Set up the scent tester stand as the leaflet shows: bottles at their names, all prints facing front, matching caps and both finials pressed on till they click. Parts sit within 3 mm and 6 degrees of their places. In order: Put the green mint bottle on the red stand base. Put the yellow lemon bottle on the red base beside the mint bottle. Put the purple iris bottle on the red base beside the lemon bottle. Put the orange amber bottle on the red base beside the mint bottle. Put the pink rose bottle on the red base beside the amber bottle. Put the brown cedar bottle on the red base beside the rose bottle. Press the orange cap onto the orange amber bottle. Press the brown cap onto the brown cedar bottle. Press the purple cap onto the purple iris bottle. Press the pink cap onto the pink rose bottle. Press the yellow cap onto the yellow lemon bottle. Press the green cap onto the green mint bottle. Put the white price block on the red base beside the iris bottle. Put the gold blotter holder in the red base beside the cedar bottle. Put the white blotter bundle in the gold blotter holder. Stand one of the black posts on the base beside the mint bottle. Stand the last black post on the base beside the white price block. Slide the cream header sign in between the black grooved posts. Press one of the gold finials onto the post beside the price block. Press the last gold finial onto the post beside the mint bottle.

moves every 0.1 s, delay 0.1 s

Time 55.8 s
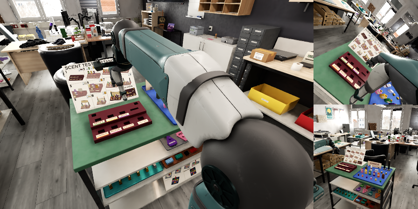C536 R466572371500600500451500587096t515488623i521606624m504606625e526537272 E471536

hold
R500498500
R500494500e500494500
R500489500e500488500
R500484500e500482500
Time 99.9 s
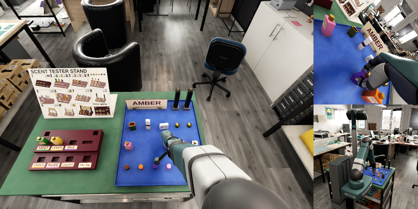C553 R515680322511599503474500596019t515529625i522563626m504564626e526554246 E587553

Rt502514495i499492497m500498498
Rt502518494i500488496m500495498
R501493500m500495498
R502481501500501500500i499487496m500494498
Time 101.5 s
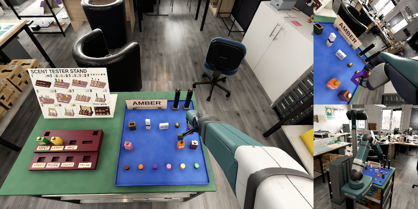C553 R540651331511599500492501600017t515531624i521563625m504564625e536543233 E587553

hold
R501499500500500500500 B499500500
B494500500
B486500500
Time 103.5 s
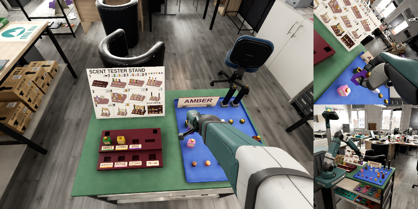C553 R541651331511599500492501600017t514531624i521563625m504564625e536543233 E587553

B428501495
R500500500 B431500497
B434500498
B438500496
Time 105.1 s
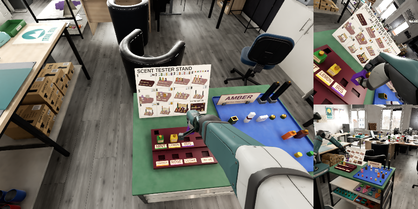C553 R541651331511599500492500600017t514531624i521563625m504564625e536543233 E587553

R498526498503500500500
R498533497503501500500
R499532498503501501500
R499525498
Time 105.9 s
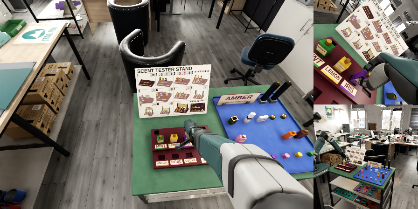C553 R540668330510599505493496600017t514531624i521562625m504564625e536549242 E587553

R500501500
R501500500
hold
hold
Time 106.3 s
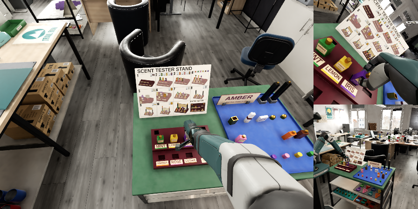C553 R540669330511599505493496600017t514531624i521562625m504564625e537550242 E587553

R499501500
R499503500
R499505500
R500506500
R500505500
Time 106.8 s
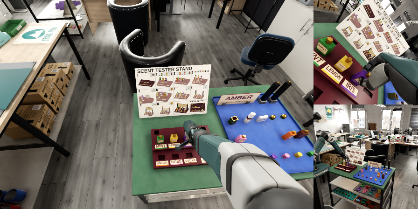C553 R540670330510599505493496600017t514531624i521562625m504564625e537550243 E587553

R500505500
R500505499
R499505499
R499504500
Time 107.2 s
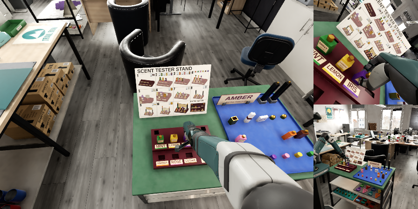C553 R540672330510599505493496600017t514531624i521562625m504564625e537552245 E587553

R500502500
hold
hold
R500499500t502514496i499490496
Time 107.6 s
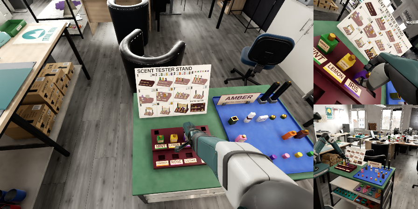C553 R540674330510599505493496600017t514531624i521562625m504564625e537552245 E587553

Rt501506499i500496499m500498500
R500498500t500499500i500501500m500501500
R500496499t500497500i500503500m500503500
R500484499t500496500i500505500m500505500
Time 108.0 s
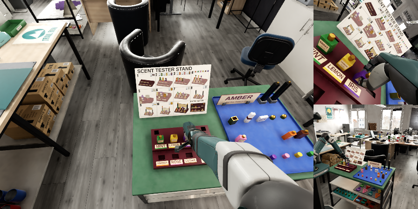C553 R540673330510599505493496600020t514529624i521563625m504564625e537552245 E587553

R497472499t501494500i500508500m500507500
R484470495499498501500i500506500m500504500
R468476491498497503500m500502500
R454486488497496504500
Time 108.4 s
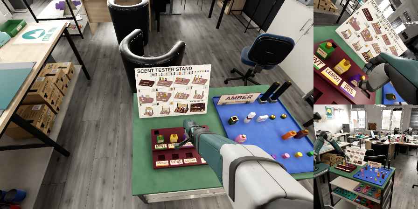C553 R535663329509599504491496600032t515523624i521571625m504571625e534546238 E587553

R448495487497495504500
R454499488498495503500
R464499490498496503500
R479499494
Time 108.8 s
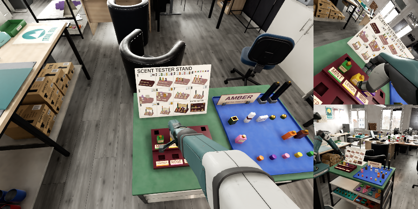C553 R519661324505600502486499599033t515523624i521571625m504571625e529544235 E587553

hold
hold
hold
R499500500
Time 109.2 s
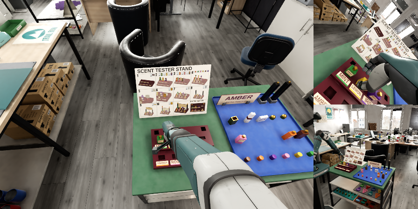C553 R513660323503600501484500599033t515523624i521571625m504571625e527544234 E587553

hold
R499500500
hold
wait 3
B505500500
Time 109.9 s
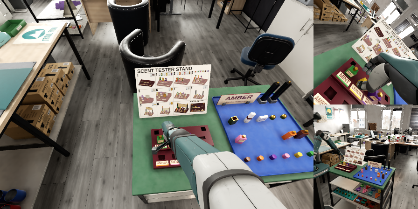C553 R513661323503600501484500599033t515523624i521571625m504571625e527544234 E587553

B512500500
B520500501
B526500502
B532500502
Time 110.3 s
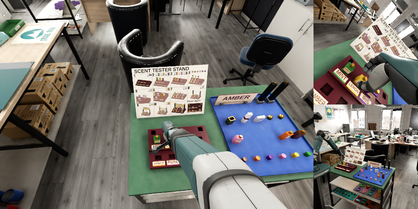C553 R513661323503600501484500599033t515523624i521571625m504571625e526544234 E587553

B538500503
B544500503
B550500503
B555500503
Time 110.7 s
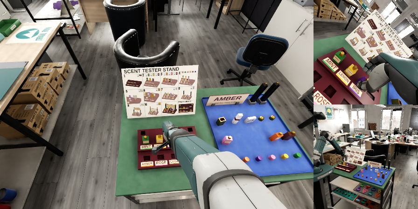C553 R513661323503600501484500599033t515523624i521571625m504571625e525544234 E587553

B559500504
B563500504
B567500504
B570500505
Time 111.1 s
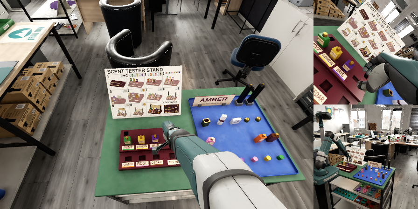C553 R513661323503600501484500599033t515523624i521571625m504571625e524544234 E587553

B572501505
B574501505
B576500503
B577500503
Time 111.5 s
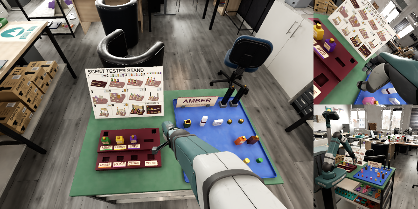C553 R513661323503600501484500599033t515523624i521571625m504571625e524544234 E587553

B577500504
B576501505
B575501505
B573500504
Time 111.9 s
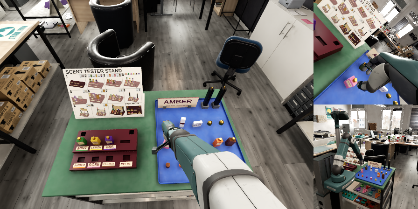C553 R513661323503600501484500599033t515523624i521571625m504571625e524544234 E587553

B571500502
B568500504
B564500505
B561500503
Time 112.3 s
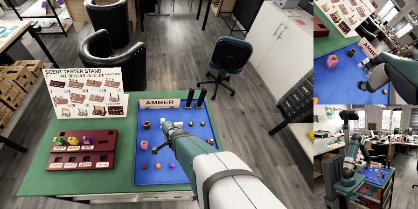C553 R513661323503600501484500599033t515523624i521571625m504571625e524544234 E587553

B557500504
B552500504
B546500503
B540500502
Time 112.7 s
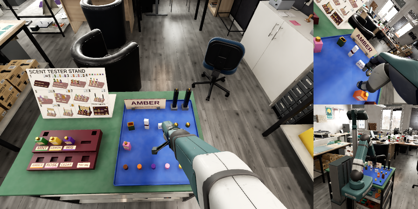C553 R513661323503600501484500599033t515523624i521571625m504571625e525544234 E587553

B535500502
B529500502
B522500502
B515500501
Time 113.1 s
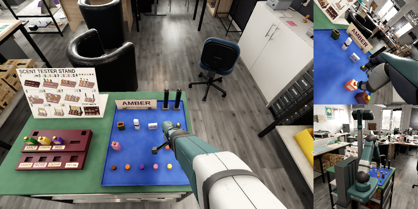C553 R513661323503600501484500599033t515523624i521571625m504571625e527544234 E587553

B509500500
hold
hold
hold
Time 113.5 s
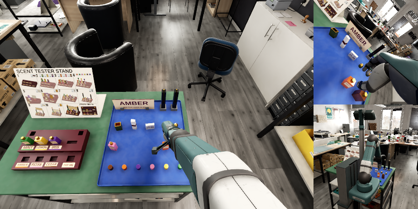C553 R513661323503600501484500599033t515523624i521571625m504571625e527544234 E587553

hold
hold
R499509499
R497518499500501501500
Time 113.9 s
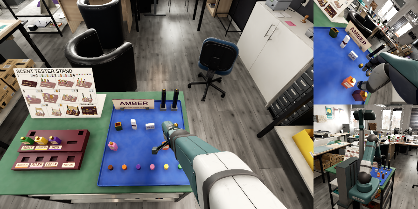C553 R513661323503600501484500599033t515523624i521571625m504571625e527544234 E587553

R497525499500502502500
R498526499
R499526499
R499524499
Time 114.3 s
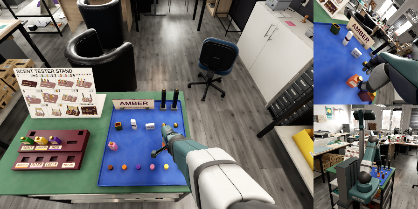C553 R512671323501600501486500599033t515523624i521571625m504571625e526548240 E587553

R500522500
R500519500
R500511500
R500504499
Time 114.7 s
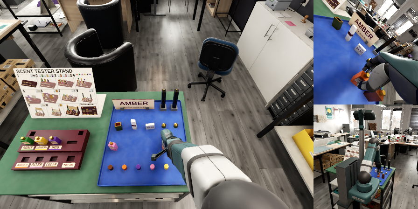C553 R512680323501600500486500599033t515523624i521571625m504571625e526553246 E587553

hold
hold
Rt500506500i500495500m500495500
Rt500512500i500489500m500489500
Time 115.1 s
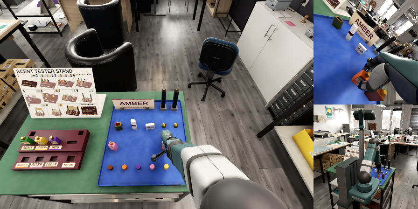C553 R512680322501600501486500599031t515524624i521570625m504570625e525554246 E587553

Ri500489500
Rt501504499i500498499m500499499
Rt501510497i500496498m501499499
R500500500t502517494i499492497m501497498
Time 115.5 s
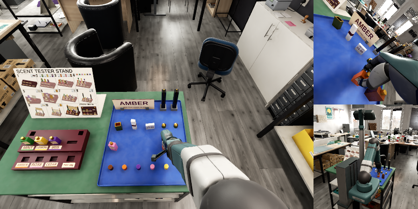C553 R512680322501600501486500599019t515531624i521564625m504564625e525554246 E587553

R500497500i499490497m500495498
R501486498t501515495i499489497m500493498
R504474495500501500500
R512468484500502500500
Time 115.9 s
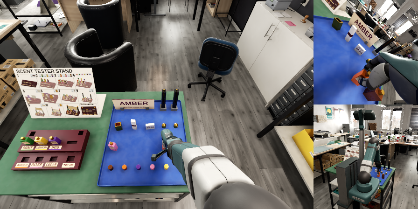C553 R512676322501600501486499599017t515532624i521564625m504564625e526552245 E587553

R519470472500504500500
R521480470500504500500
R518490474499503500500
R511497485499502500500
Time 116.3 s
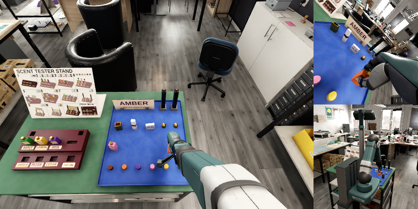C553 R519666312501600501491499600017t515532624i521564625m504564625e529543233 E587553

hold
hold
hold
hold
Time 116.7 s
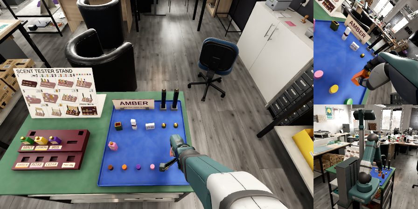C553 R521666310501600501492500600017t515532624i521564625m504564625e530541230 E587553

hold
R501500500
hold
R501500500500500500500
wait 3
B497500500
B492500500
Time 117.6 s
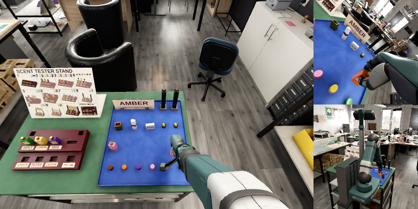C553 R521666310501600500492500600017t515532624i521564625m504564625e530541230 E587553

B485500499
B478500498
B471500498
B465500497
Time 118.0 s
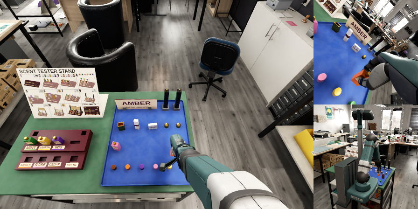C553 R521666310501600500492500600017t515532624i521564625m504564625e528541230 E587553

B460500496
Rt500515495 B455500496
B449500496
B444500495
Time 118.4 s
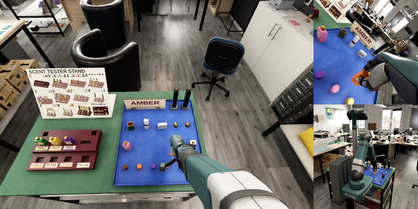C553 R521666310501600500492500600017t515532624i521564625m504564625e530541230 E587553

B440500495
B436500495
B432500495
B429501494
